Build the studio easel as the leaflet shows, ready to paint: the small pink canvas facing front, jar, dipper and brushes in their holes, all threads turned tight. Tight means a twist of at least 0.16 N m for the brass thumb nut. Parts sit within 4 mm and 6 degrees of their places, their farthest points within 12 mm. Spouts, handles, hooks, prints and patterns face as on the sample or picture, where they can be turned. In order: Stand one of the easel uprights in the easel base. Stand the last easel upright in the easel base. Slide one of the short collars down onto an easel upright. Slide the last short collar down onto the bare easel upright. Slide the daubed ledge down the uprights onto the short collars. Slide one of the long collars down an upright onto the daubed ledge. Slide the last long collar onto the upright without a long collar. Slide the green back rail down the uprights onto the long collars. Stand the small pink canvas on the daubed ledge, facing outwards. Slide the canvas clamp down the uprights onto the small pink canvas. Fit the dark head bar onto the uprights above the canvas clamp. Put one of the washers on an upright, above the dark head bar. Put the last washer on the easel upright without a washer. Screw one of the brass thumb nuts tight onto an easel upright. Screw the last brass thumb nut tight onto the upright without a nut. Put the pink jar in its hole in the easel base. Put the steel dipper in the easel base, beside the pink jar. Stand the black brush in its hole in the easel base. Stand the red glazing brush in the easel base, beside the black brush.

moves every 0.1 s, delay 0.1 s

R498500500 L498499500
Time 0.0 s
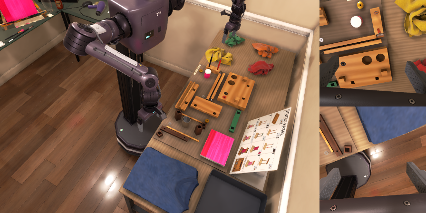C553 R497731393500600500429500430110e435623411 L627723558500600500571500570110e575630607

R494499500
R488499501499499500500
R477498502 L498499501
R464497503499499500500
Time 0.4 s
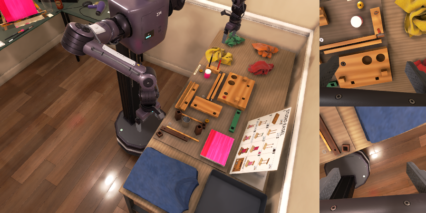C553 R494731394500600499430499429110e433623411 L627723558500600500571500570110e575630607

R457495504
R456492505
R458490505e455523513
R464489506501501501500e463519514
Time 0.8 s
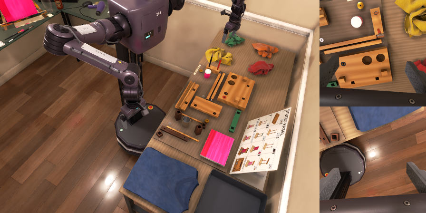C553 R476728396500600498430499428110e414628416 L626723558500600500571500570110e575630607

R470487508e474501518
R474485507501501500500e482483523
R479486506e490475522
R486490504e498477516
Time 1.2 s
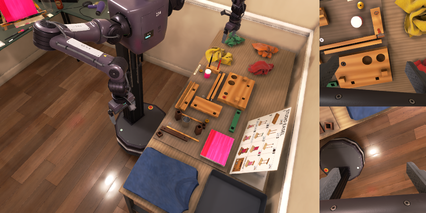C553 R464722399501600500429500429110e400630426 L626723558500600500571500570110e575630607

R492495502
hold
hold
hold
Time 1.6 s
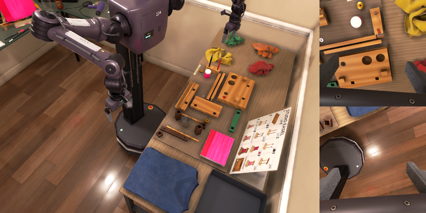C553 R462720400500600500429500429110e399623430 L626723558500600500571500570110e575630607

hold
hold
R498499502
hold
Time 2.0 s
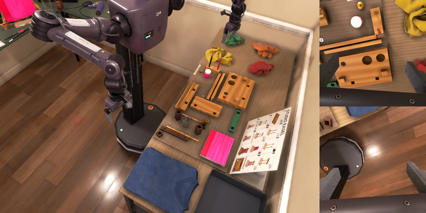C553 R462721400500600500429500429110e399624430 L626723558500600500571500570110e575630607

R498499501
hold
hold
L494504502500500500460
L489510503499500500460
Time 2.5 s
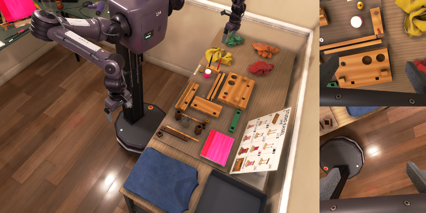C553 R462720400500600500429500429110e399623431 L626723558500600500571500570110e575630607

L486517500494501501460
L484524496488503501460
L489526487481506502460
L495525477475509503460
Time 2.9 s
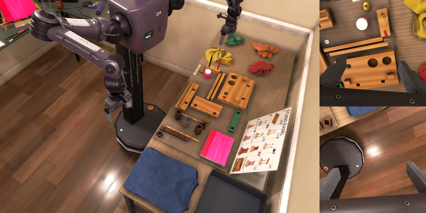C553 R461720400500600500429500429110e399623431 L621731558498600491572508569079e572630610

L503523466472512502460
L509521459472514501500
L512521454474516500500
L512523452476519498500
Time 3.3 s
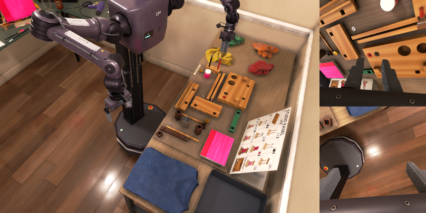C553 R461720401500600500429500429110e399623431 L621742544488588454582535546024e575639611

L511527453481521497500
L508532457486521496500
L502538462490522497500
L495542467495524498500
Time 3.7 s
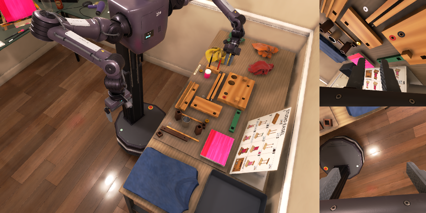C553 R462720400500600500429500429110e399623431 L626754523472572436590542507024e586666602

L489543474499523499500
L486543483502521500500e522522427
L485538492504518500500
L487529497505514500500
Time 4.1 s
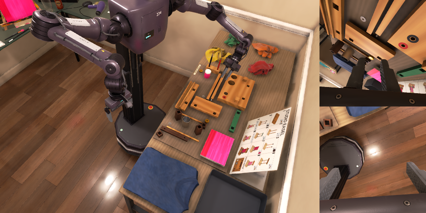C553 R462720400500600500429500429110e399623431 L621774512451569447587542474024e596685573

L486526501505512501500
L488521501505510500500
L490516501505508500500e497505474
L491513503504506501500
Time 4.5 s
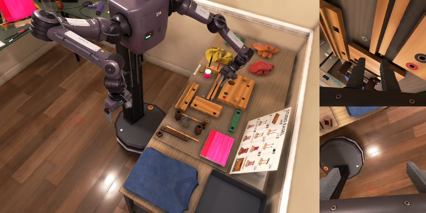C553 R461720400500600500429500429110e399623431 L616786511441572462580545461024e596690549

L494506503
R499499501
hold
hold
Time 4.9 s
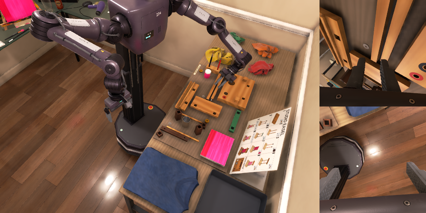C553 R461720400500600500429500429110e399623431 L615789511439572468578547458024e595691545

hold
hold
L497498501
hold
hold
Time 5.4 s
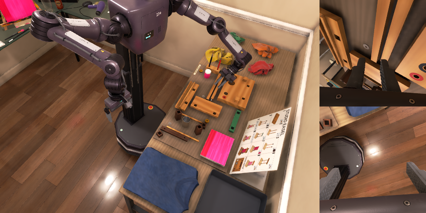C553 R462720400500600500429500429110e399623431 L614789511439572468578547458024e595691545

hold
L492505499e499501504
L487512496e498504507
L484517494499500500500e496508504
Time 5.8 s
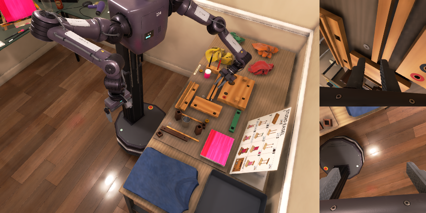C553 R462720400500600500429500429110e399623431 L613790511439572468578547458024e595691547

L483518493e494511499
L486515494e494511495
L492510496e495508493
L498505497e496505491
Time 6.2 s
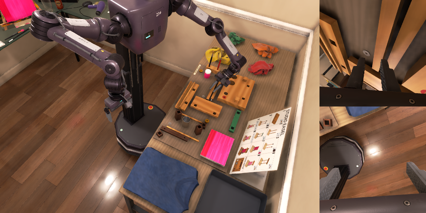C553 R462720400500600500429500429110e399623431 L607798508439572467578547458024e593695548

L501502498e496504488
L502501499
L502500499
L502500500
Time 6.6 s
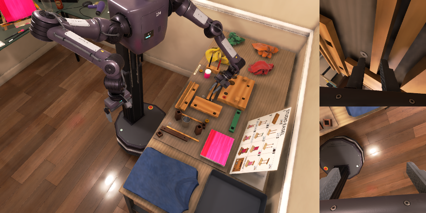C553 R461720400500600500429500429110e399623431 L607799507439572467578547458024e592696544

hold
hold
L499500501
hold
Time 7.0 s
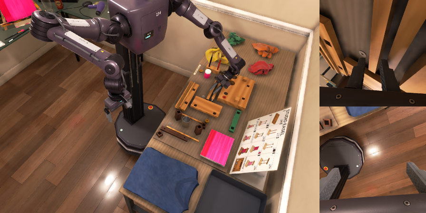C553 R461720400500600500429500429110e399623431 L607799507439572467578547458024e592697543

L498501502
L496503502498499496500e503498521
L496504503496500491500e504494545
L498501503494500487500
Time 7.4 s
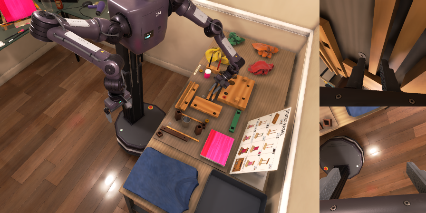C553 R461721400500600500429500429110e399623431 L606801507442574465580543457024e592696547

L499500502492500483500
L499501502490500480500
L498503501490500481500
L498506500491500483500
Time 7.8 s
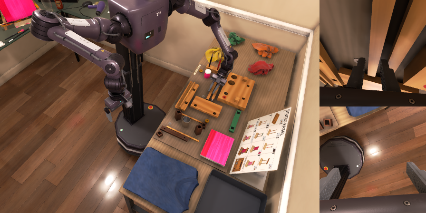C553 R462720401500600500429500429110e399623431 L606802508462581455587515453024e592693574

L498507499494500489500
L499506500498499496476
L499504501
hold
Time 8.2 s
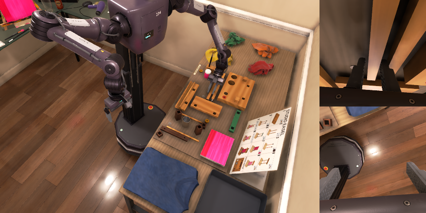C553 R461720400500600500429500429110e399623431 L606805508473582449588500453024e589693583

hold
hold
hold
hold
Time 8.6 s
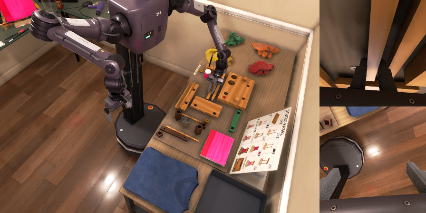C553 R461720400500600500429500429110e399623431 L606805508473582449588500453017e589693583

hold
hold
L500500500
L501500500
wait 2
L500496500
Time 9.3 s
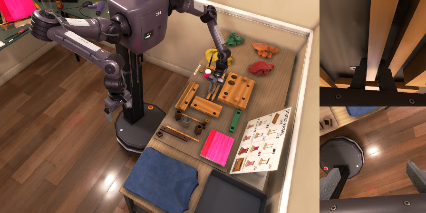C553 R461720400500600500429500429110e399623431 L606805508473582449588500453017e589693582

L500490500500501499500
L500482500500502497500
L501475501500504494500
L504472500501509489500
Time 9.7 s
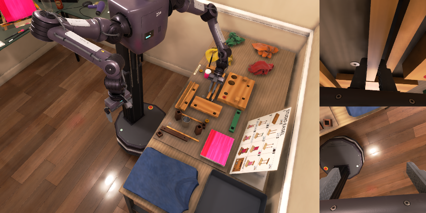C553 R462720400500600500429500429110e399623431 L607801507474582449588499452017e589690585

L508471499502513484500
L511475498504517479500
L513479496505520475500
L514481495505521473500
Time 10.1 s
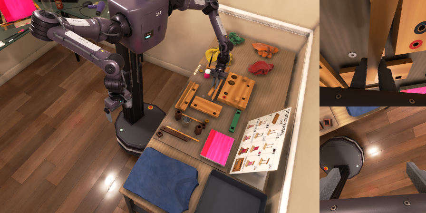C553 R461720400500600500429500429110e399623431 L610789507485588455574480436017e591682590

L514483496505521473500
L514484497506521473500
L514485496506521473500
L514485496507520473500
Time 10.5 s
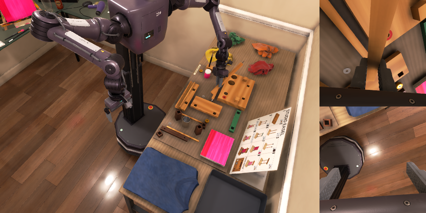C553 R462720400500600500429500429110e399623431 L617782504510592463537462415017e591677592

L515484497508519473500
L515484497508518473500
L514484497508517472500
L514483498509516471500
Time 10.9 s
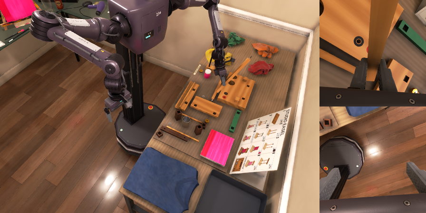C553 R462720400500600500429500429110e399623431 L623775502537586465493465407017e591675593

L514482497509515471500
L512483495508514472500
L511485495507511475500
L508488496505507482500
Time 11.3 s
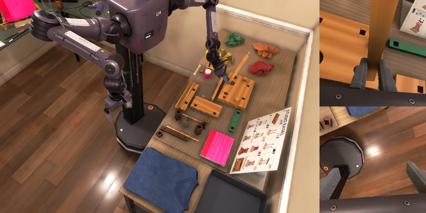C553 R461720400500600500429500429110e399623431 L629768500563568462460486409017e590676594

L505491497503504489500
L502495499502502494500
hold
hold
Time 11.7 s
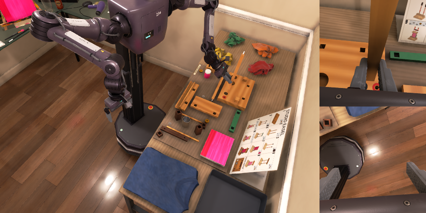C553 R462720400500600500429500429110e399623431 L632764499572557461452500412017e590679592

L505502499
L513505497
L523508495
L531511494
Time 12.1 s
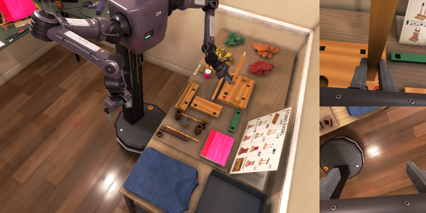C553 R461720400500600500429500429110e399623431 L635765498572557461452500412017e590680591

L535513493
L536514494
L535513494500500501500
L533512494
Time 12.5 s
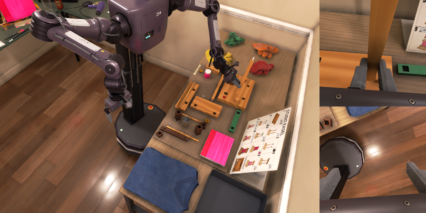C553 R462720400500600500429500429110e399623431 L650771494572557461452500412017e592685585

L526512495
L517511497e503507483
L508507499
L502504501
